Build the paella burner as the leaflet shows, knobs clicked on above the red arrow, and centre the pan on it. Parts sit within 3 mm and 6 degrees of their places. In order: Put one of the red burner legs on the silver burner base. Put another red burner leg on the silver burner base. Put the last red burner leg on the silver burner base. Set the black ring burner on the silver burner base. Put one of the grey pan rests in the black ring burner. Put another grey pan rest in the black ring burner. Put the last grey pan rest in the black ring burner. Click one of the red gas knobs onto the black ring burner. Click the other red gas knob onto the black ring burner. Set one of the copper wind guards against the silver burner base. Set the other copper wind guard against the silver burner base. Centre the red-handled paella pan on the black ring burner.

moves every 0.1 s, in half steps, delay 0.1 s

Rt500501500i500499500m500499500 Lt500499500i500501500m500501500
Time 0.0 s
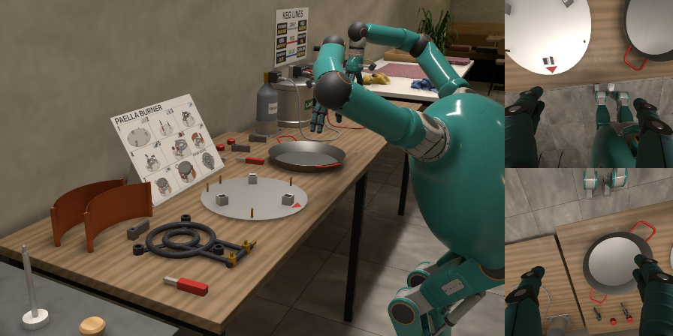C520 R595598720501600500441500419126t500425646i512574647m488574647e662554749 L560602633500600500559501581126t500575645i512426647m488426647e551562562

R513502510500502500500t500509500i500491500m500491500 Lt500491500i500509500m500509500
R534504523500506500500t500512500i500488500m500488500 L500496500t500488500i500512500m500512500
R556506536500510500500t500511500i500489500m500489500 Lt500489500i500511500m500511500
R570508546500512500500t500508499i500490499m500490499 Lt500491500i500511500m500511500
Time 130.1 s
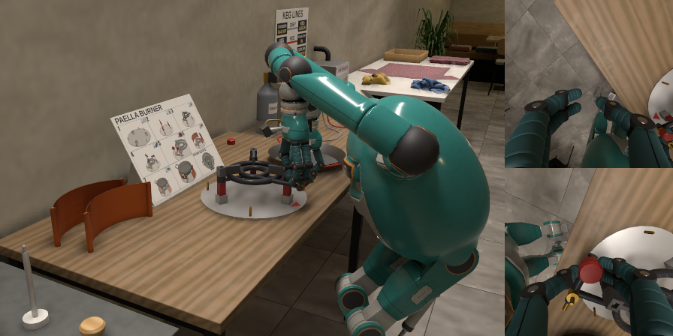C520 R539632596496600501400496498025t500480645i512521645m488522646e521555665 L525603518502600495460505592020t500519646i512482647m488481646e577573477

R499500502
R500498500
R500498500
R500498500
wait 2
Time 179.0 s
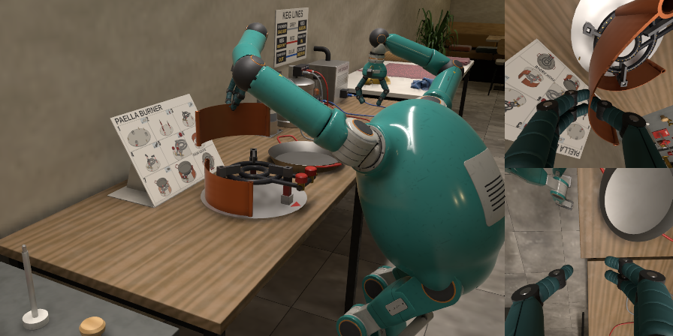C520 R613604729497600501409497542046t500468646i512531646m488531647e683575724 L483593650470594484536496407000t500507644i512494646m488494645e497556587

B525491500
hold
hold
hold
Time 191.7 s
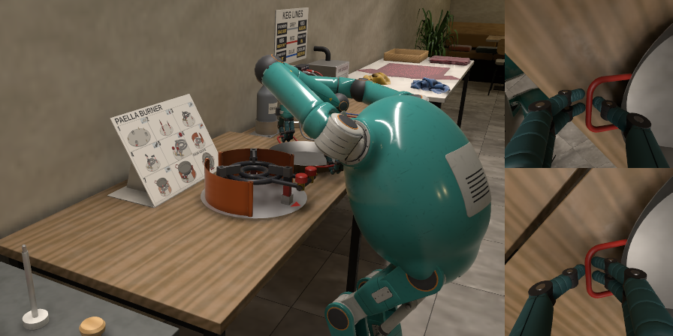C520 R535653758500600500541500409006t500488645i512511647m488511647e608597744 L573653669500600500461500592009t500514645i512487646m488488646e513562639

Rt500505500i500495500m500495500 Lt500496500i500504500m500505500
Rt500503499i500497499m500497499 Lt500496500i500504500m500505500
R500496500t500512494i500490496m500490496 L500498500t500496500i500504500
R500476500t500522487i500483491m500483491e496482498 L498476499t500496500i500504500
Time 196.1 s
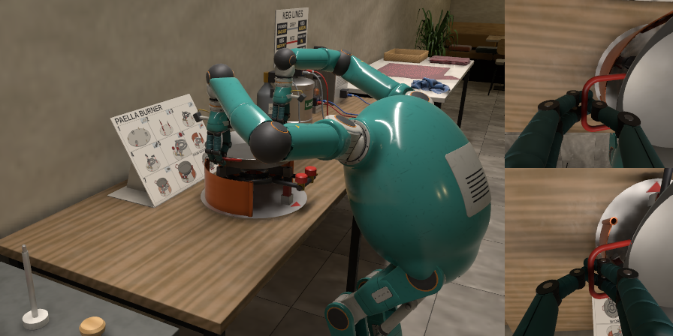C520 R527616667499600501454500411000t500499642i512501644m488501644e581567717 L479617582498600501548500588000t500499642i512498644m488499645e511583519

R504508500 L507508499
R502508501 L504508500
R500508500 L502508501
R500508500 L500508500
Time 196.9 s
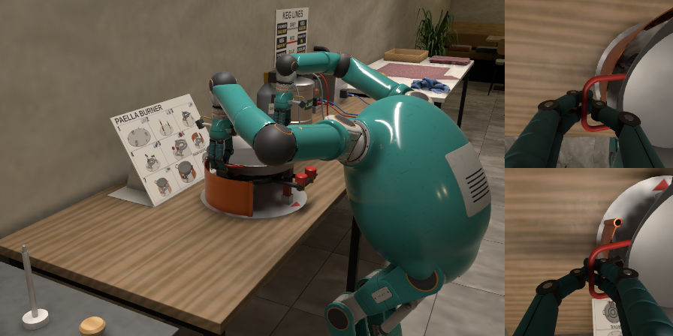C520 R527621667498600501454500411000t500499642i512501644m488501644e582569719 L480622582498600501548500588000t500499642i512498644m488499645e514584517

hold
Rt500523484 L501504498
R501500498
L500502500t500479485m500519488
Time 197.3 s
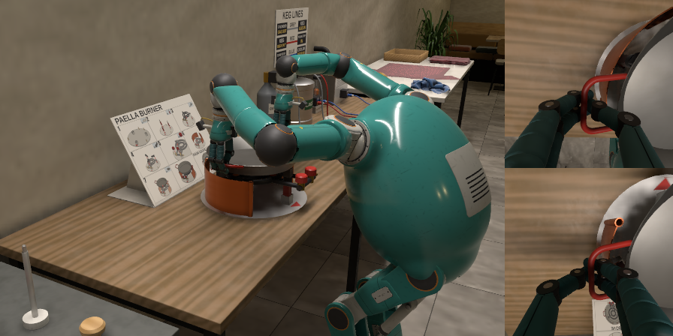C520 R527622667498600501454500411000t500499642i512500644m488501644e581570719 L480623582497600501548500588000t500499641i512499644m488501645e514584517

R500498500 L500498500
R500486500 L500486500
R500474500 L500474500
R501466498 L500468500m500520488
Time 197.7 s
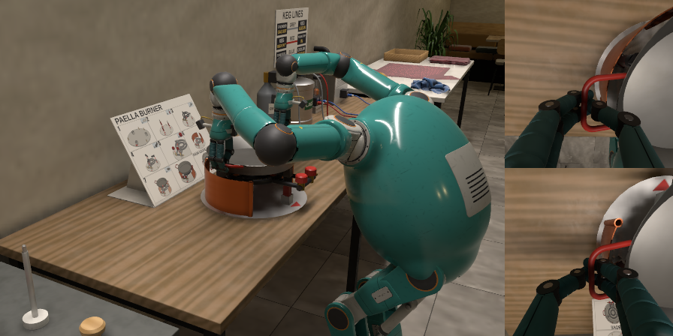C520 R527620667498600501454500411000t500499642i512500644m488501644e582569719 L480622582498600501548500588000t500499641i512499644m488501645e514584517

R501466498 L500468500
R500480500 L500478500
R500492500
L502496501
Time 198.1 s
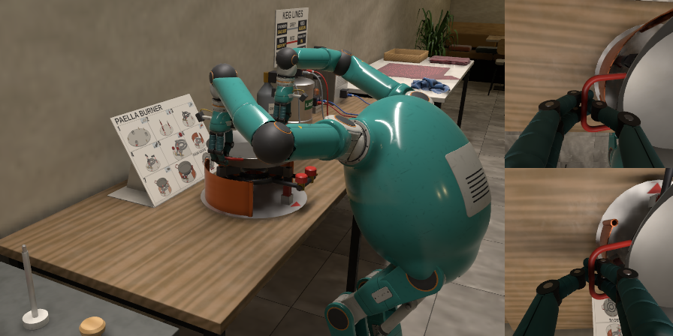C520 R527616667498600501454500411000t500499642i512500644m488501644e582567718 L480617582498600501548500588000t500499641i512499644m488501645e513583518

L502496501
hold
hold
R501498498501500503500e504490500 L500500500501500503500e501508498
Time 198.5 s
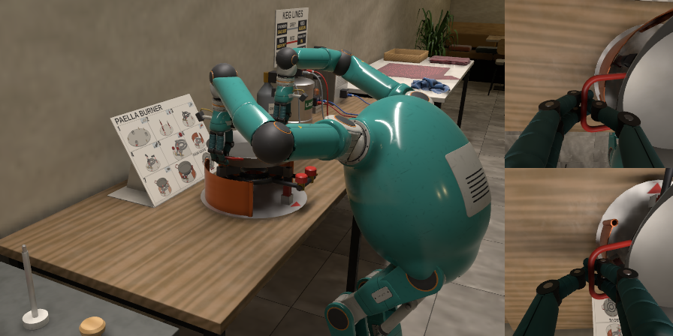C520 R527616667498600501454500411000t500499642i512500644m488501644e582567718 L480616582498600501548500588000t500499641i512499644m488501645e513583518

R503500497502500505500 L501502498502500505500
R503500497505500504500 L503502499503500503500
R503502499503502503500 L503502499503500503500
R503502499502502505500 L500502500502502505500
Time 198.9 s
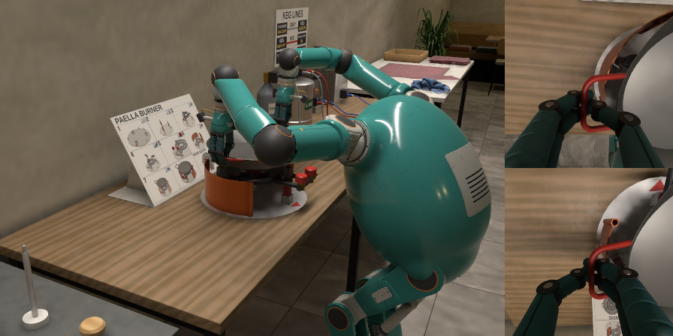C520 R528616667495600503454501411000t500499642i512500644m488501644e583566718 L480617581495600503548500588000t500499641i512499644m488501645e514585517

R503502497 L500502500502502505500
R503504499501500503500 L503504499
R501508498502500501500 L503508499
R500508500 L500508500
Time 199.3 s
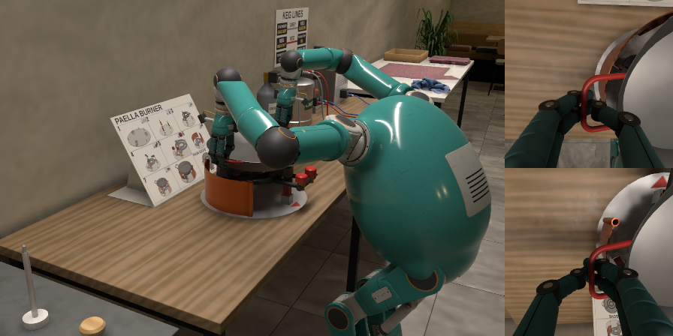C520 R528617666493600504453500412000t500499642i512500644m488501644e583566718 L480619581493600505549500587000t500499641i512499644m488501645e515585516

R500508500 L500508500
R500508500 L502508501
R501508498 L502508501
R501508498 L500508500
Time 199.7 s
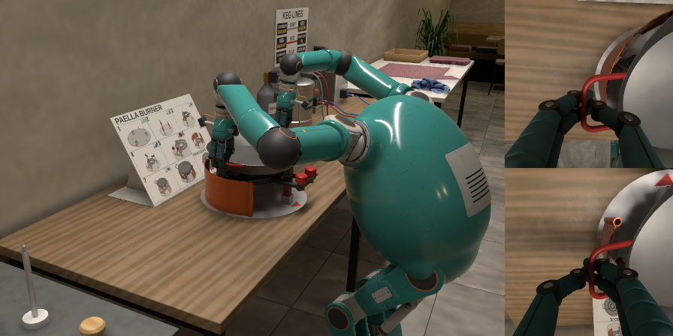C520 R528620667493600505453501412000t500499642i512500644m488501644e583567718 L480621581493600504548500587000t500499641i512499644m488501645e516586515

R500508500 L500508500
hold
hold
L500502500t500479485
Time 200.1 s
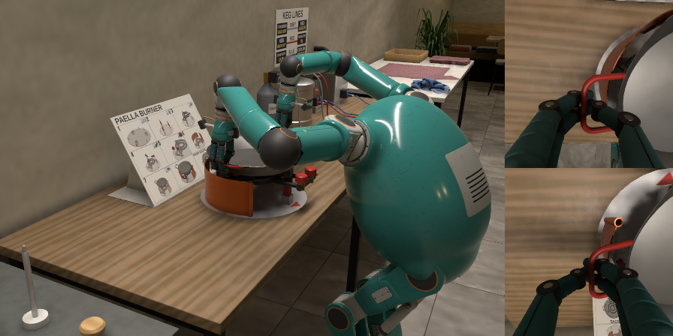C520 R528621666493600505453501412000t500499642i512500644m488501644e582568719 L480623581493600504549500587000t500499641i512499644m488501645e516586515

hold
hold
R501494498 L502496501m500519488
R500490500 L500492500
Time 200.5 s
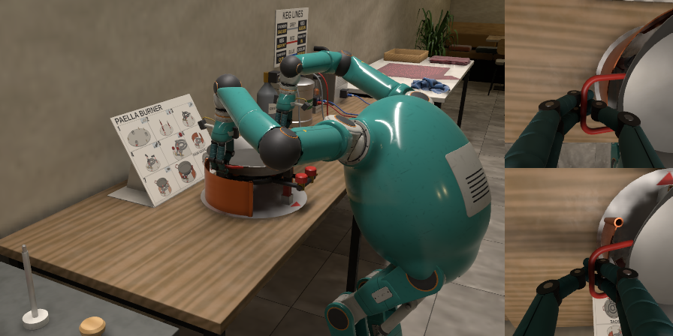C520 R528621666493600505453501412000t500499642i512500644m488501644e582568719 L480623581493600504548500587000t500499641i512499644m488501644e517586515

R502490501 L500490500t500481487i500517490m500518489
R501488503 L501488503t500487491i500512494m500513493
R500490504 L502492505t500479485i500518489m500519488
R500496504 L500496504m500520488
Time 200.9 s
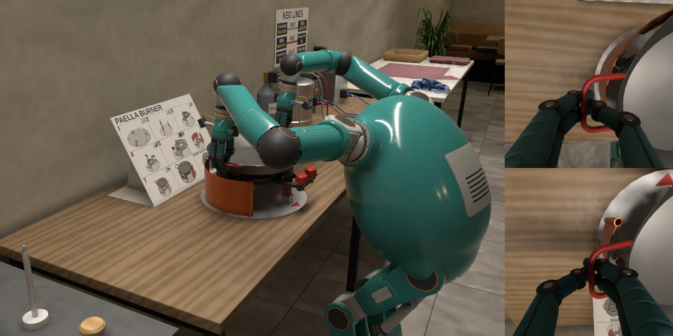C520 R528620667493600505453501412000t500499642i512500644m488501644e583567719 L480621582493600505548500587000t500499642i512498644m488501645e516585515

R501500503 L500500504
R501504503
R499506502 L502502501
R500506500 L500506500
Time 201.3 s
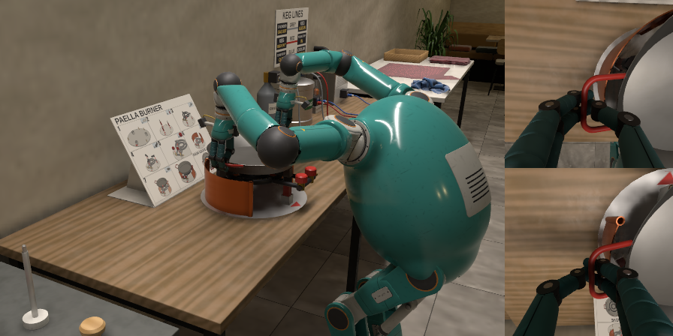C520 R528621668493600505453501412000t500499642i512500644m488501644e583567719 L480622583493600504549500587000t500499641i512499644m488501645e515585516

R501506498 L500508500
R501508498 L502508501
R500506500 L500508500m500519488
hold
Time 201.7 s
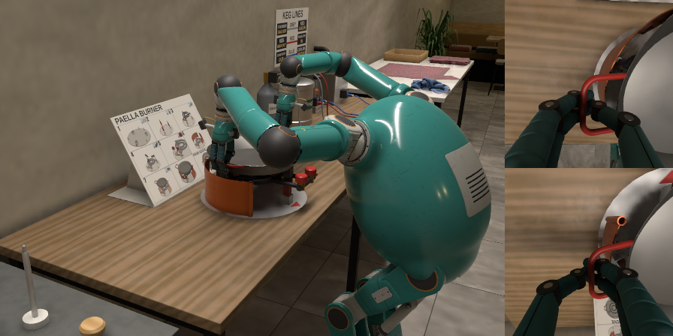C520 R528622668493600505453501412000t500499642i512500644m488501644e583568719 L480624583492600504549500587000t500499641i512499644m488501645e516585516

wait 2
Lm500518488
hold
Lt500483489i500514492m500515491
Lt500489493i500509495m500509495
Lt500495497i500504498m500504498
R501498498 L498496495t500501500i500499500m500499500
R499498497 L496492490t500506502i500496502m500497502
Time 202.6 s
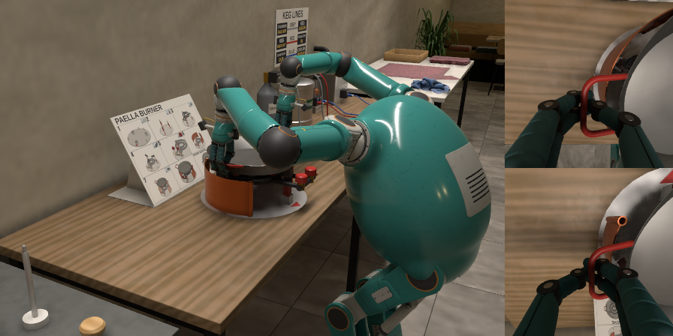C520 R528622668493600505453501412000t500500642i512500644m488501644e583569719 L480624582493600504549500587000t500500642i512497644m488500645e516585516

Lm500497501e501506498
R499498497 L499498497
Lt500504501i500498501
Lt500504501m500497501
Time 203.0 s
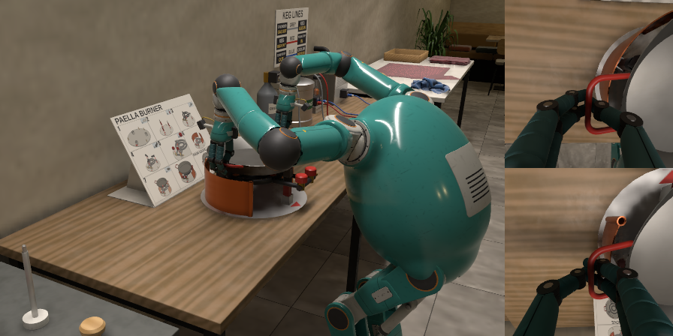C520 R528622667493600505453501412000t500500642i512500644m488501644e583569719 L480623581493600504549500587000t500502642i512495646m488498646e516586515

R500502500t500522485i500483490
Rt500513491i500490494m500490494 Lt500508502i500495501m500493502
Rt500496500i500506500m500505500 Lt500515502i500489501m500485502
Rt500483503i500516502m500516502 Lt500519502i500486501m500481502
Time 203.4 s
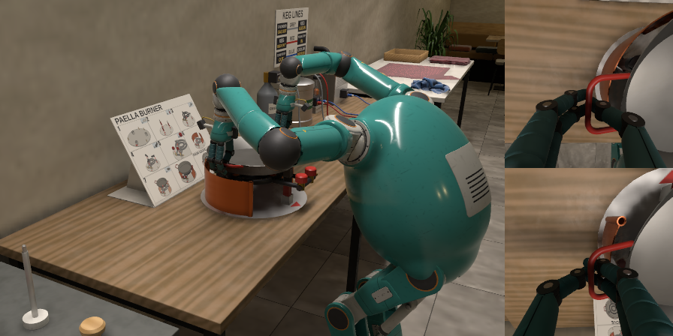C520 R528622667493600504453501412000t500499642i512501644m488501644e583569719 L480623581493600504548500587000t500506643i512493646m488496646e516586515

Rt500483503i500516502m500516502 Lt500513501
R500500500 Li500494500m500492500
Lt500501501m500498500
Ri500503501
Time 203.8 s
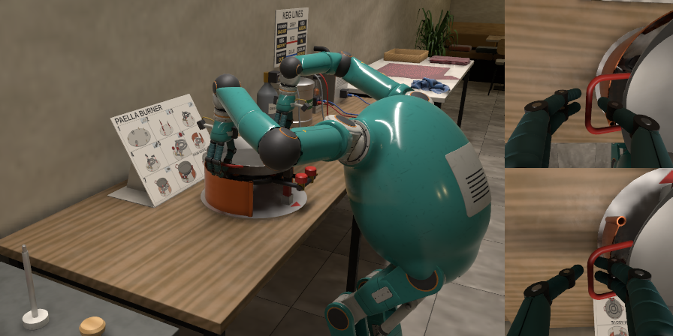C520 R528622667493600505453501412017t500483645i512516646m488516646e582569719 L480623581493600504548500587024t500522644i512481647m488480648e516586515

Lt500499501
Li500501500
R500496500 L500496500t500499500m500501499
R501474498 L500480500t500499500
R501448498e508470490 L500458500t500499500m500502499
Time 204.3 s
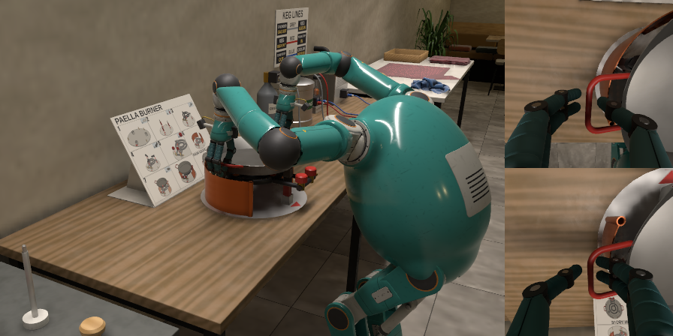C520 R528621667493600505453501412020t500481645i512518647m488518646e582569719 L480622581493600504548500587022t500521645i512481647m488481647e516586515

R512426498e515458489 L498440495m500501500
R528416496e522456494 L496432490e494476510
R549416496e533458503 L491424481t500499500e501466507
R569428496e543462511 L486424471e504466506
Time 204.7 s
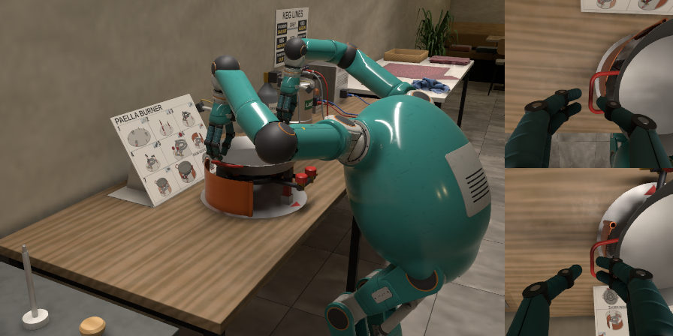C520 R532605667493600505454501411020t500481645i512518647m488518646e586561717 L479608579492600505548500588021t500520645i512482647m488482647e514583517

R587450495e550468521 L479438452e518472499
R598470493e554476527 L469458438e530472491
R594488493e549484527 L468476435e538474487
R578496495499500497500e541490521 L474490444e535476489
